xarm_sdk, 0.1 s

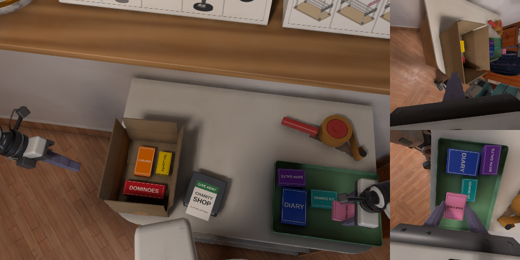R 224 -537 98, 0 -1 -100, 94 -35 0, 59. L 477 250 249, -17 -55 -82, -24 -78 58, 0. Base. Camera 124 -26 1239, 37 -8 -92, -19 -98 1
right.set_servo_cartesian([224.5, -536.6, 98.2, 179.9, 0.4, 69.3])
right.set_gripper_position(389)
left.set_servo_cartesian([476.8, 250.3, 249.0, 144.8, 0.0, -17.0])
left.set_gripper_position(0)
base.move(0.0, 0.0, 0.0)

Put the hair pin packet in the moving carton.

right.set_servo_cartesian([257.7, -468.7, 119.2, 180.0, -0.1, 69.8])
right.set_gripper_position(367)
left.set_servo_cartesian([476.8, 250.3, 248.8, 144.7, 0.0, -17.0])
base.move(-0.1, 0.0, 0.0)
